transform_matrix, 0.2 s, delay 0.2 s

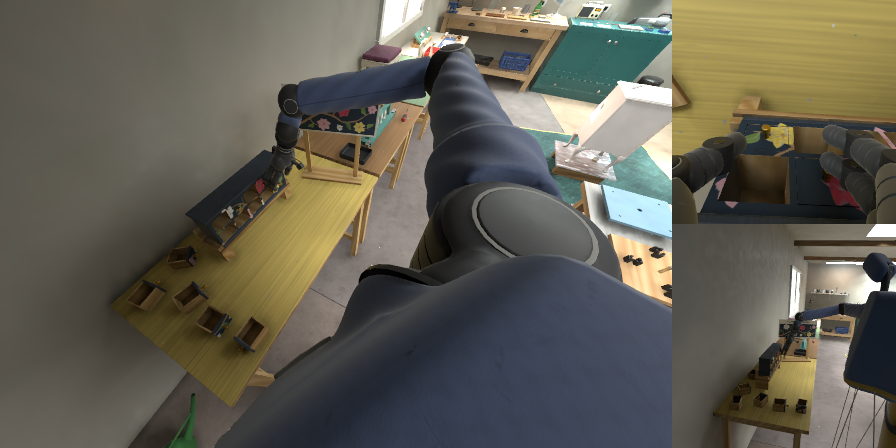R 801 -402 212, 33 11 -94, -29 96 1, 78, tips 0 -51 177, 15 49 178, -15 50 178. Base. Camera 110 -61 864, 43 -42 -80, -70 -71 0
matrix: -0.897 -0.293 0.332 0.801 -0.272 0.956 0.108 -0.402 -0.349 0.006 -0.937 0.212; gripper: 0.078; thumb: 0.000 -0.051 0.177; index: 0.015 0.049 0.178; middle: -0.015 0.050 0.178
base: 0.000 0.000 0.000

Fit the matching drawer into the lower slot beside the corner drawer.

matrix: -0.898 -0.288 0.333 0.794 -0.267 0.958 0.107 -0.404 -0.350 0.007 -0.937 0.211
base: 0.000 0.000 0.001
